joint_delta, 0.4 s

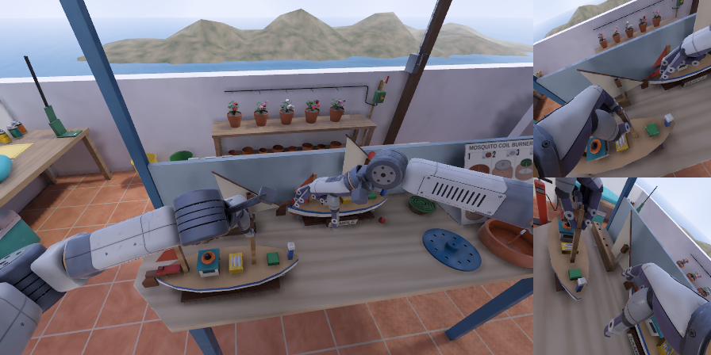R joints 85 65 -91 112 93 -45 -1, 519 -200 199, -2 12 -99, 69 72 7, 96, tips 14 -12 123, 25 106 124, 6 106 125, -10 41 66, -22 39 59. L joints 65 26 -68 126 37 -94 93, 471 -17 223, 3 -33 -94, -100 -5 -2, 0, tips 16 -34 124, 16 -53 125, 7 -44 66, -9 -40 59, -20 -36 59. Torso joints 766. Base. Camera 134 -11 641, 78 -11 -61, -13 -99 0

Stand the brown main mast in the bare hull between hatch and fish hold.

R508436502451450495616466t501523501i499478501m500478500r500500500l500500500 L500500502504500497501505t500505500i499495500m500500500r500500500l501500500 B500500500
